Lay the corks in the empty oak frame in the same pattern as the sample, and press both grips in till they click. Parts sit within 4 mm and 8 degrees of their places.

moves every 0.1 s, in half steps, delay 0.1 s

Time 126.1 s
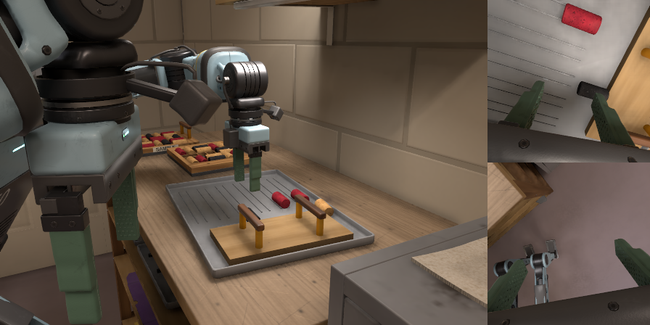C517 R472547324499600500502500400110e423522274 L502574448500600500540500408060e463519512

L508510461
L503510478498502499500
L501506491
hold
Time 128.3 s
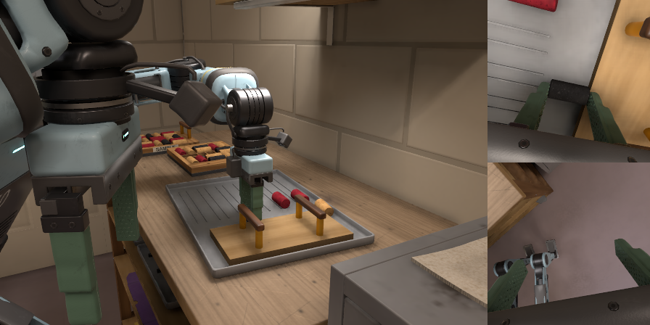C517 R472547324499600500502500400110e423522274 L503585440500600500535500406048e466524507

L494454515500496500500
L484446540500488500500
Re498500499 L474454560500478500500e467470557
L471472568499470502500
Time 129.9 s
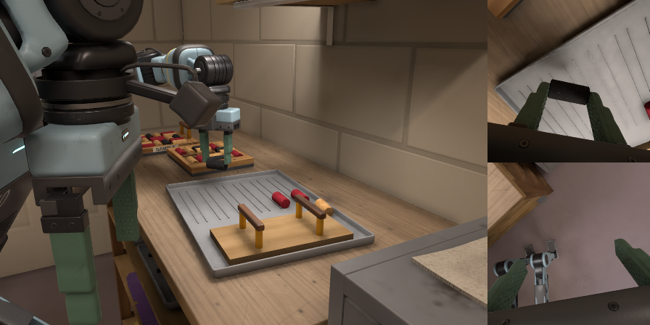C517 R472547324499600500502500400110e423522274 L482572490500600500593500464048e431521548

L472500571502462501500
L471500568500464500500
L470500570500464500500
L472500571500464500500
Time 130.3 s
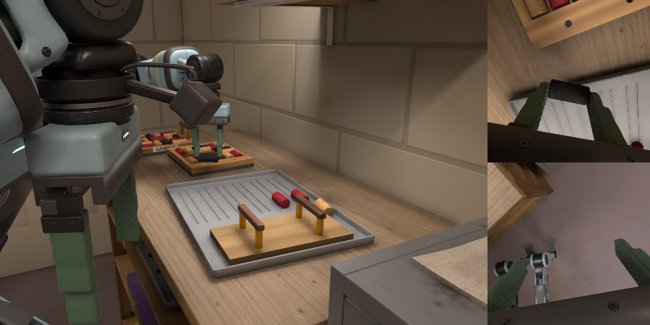C517 R472547324499600500502500400110e423522274 L475572507500600500600500494048e413526556

L472500571502464501500
L470500572502464501500
L472500571500464500500
L470502570500464500500
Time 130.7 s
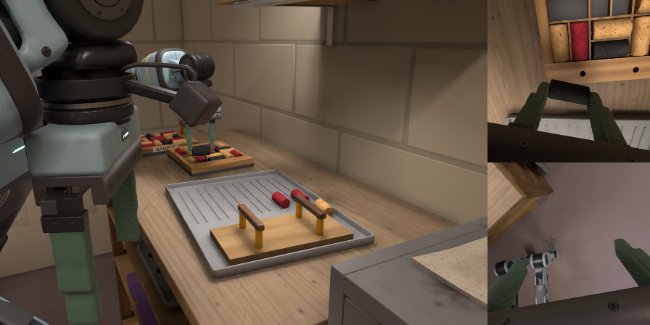C517 R472547324499600500502500400110e423522274 L469572520500600500598500518048e403529559

L471504568500468500500
L473506565502474501500
L479508554502482501500
L485510538
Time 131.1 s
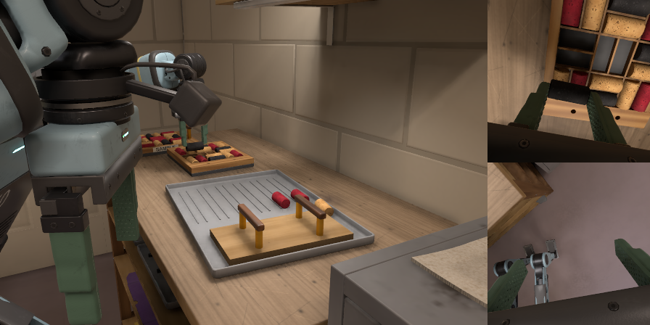C517 R472547324499600500502500400110e423522274 L462573537500600500590500543048e390533560

L492508521
L497504508
hold
hold
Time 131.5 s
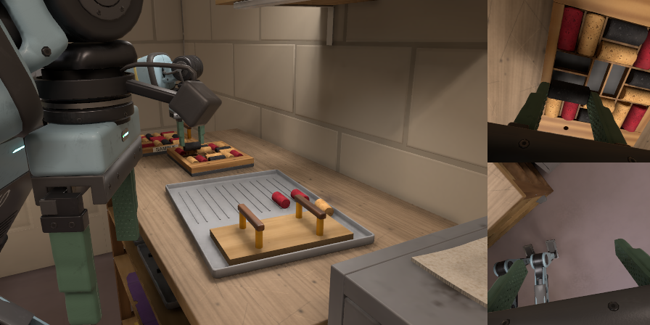C517 R472547324499600500502500400110e423522274 L461575540500600500590500544048e388534560

L500512500
L500524500
L500530500
L500532500
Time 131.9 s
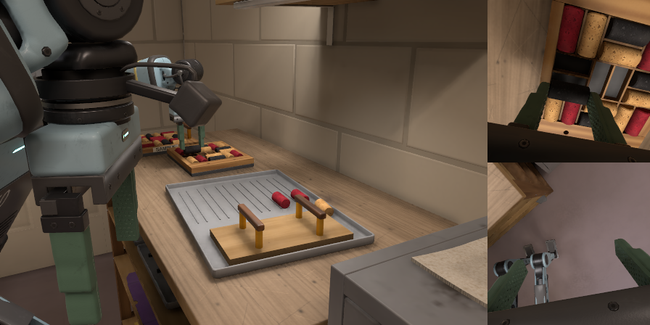C517 R472547324499600500502500400110e423522274 L461579540500600500590500544048e387534560

L500528500
L500520500
L500510500
L500504500
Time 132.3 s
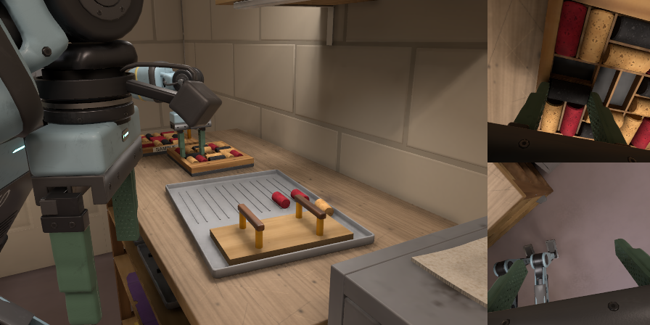C517 R472547324499600500502500400110e423522274 L461583540500600500590500544048e387534560

hold
hold
L500500500500498500512
hold
hold
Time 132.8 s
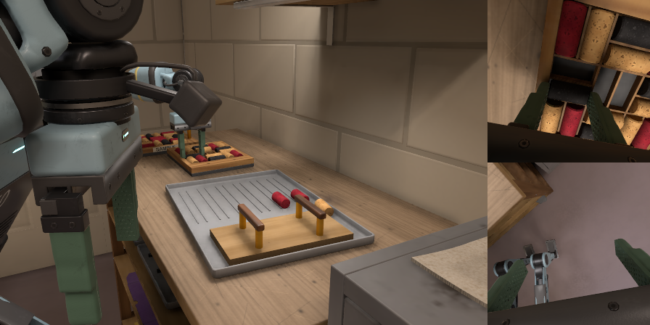C517 R472547324499600500502500400110e423522274 L461583540500600500590500545055e387534560

hold
L500496500
L503480495
L511462488500504500500
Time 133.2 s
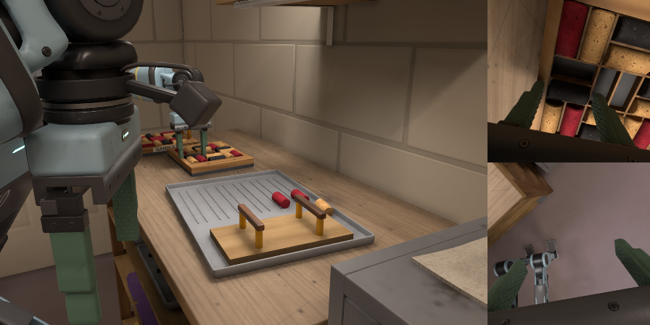C517 R472547324499600500502500400110e423522274 L461583540500600500589500545060e387534560

L529458467500512500500
L548466446500522500500
L558480436500532500500
L557490435500538500500
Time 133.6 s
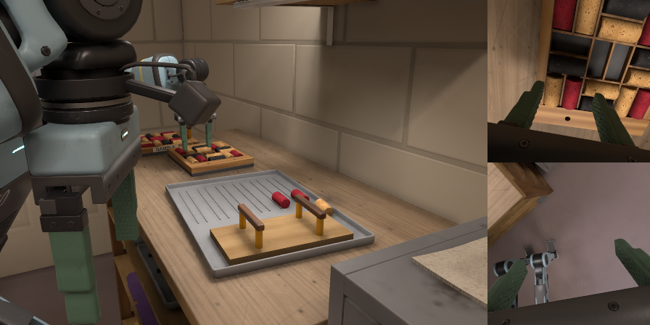C517 R472547324499600500502500400110e423522274 L468575532500600500594500534060e399531559

L555496436500538500500
L554498438498538499500
L555500436498540499500e574484479
L556502439500538500500e572484475
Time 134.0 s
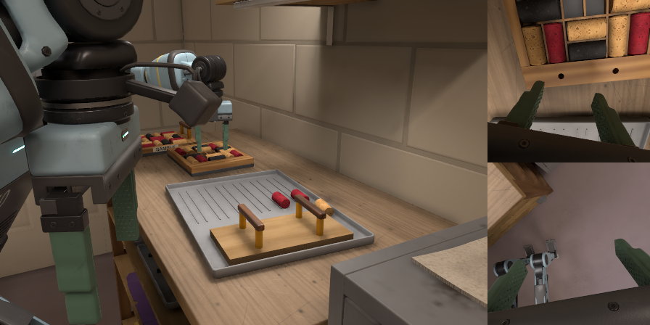C517 R472547324499600500502500400110e423522274 L480574518500600500600500505060e416528555

L557500437500538500500e574486469
L555500436500538500500e572488465
L555500436500538500500
L554500438498538499500
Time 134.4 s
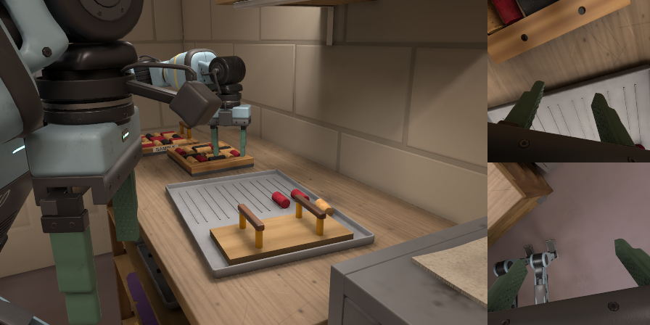C517 R472547324499600500502500400110e423522274 L493574505500600500597501476060e432525548

L554500438498538499500
L555502441501538498500
L556500439501538498500
L555500436500538500500
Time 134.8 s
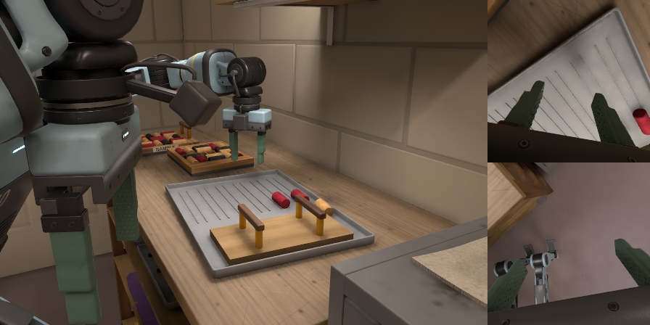C517 R472547324499600500502500400110e423522274 L505574491500600500586500449060e446525537

L554500438498538499500
L556500439500538497500e551496438
L556500439501538498500e547492435
L555500436500538500500
